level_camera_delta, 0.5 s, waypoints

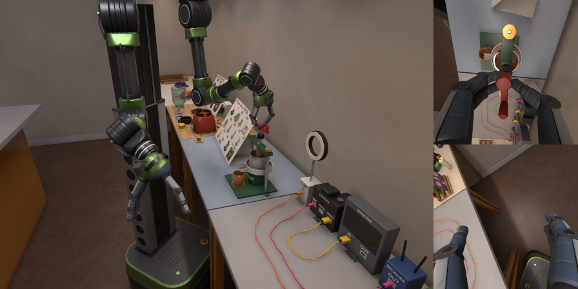R -153 454 552, 12 86 -49, -98 19 9, 126, tips 0 -75 146, 12 74 147, -12 74 147. L 199 433 1123, 0 100 0, 96 0 28, 17, tips 0 16 144, 12 -18 146, -12 -18 147. Base. Camera 745, 0 43 90, 100 0 0

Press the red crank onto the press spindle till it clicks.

R500500500 L503514500496509505485t500474488i500523490m500525489 B500500500
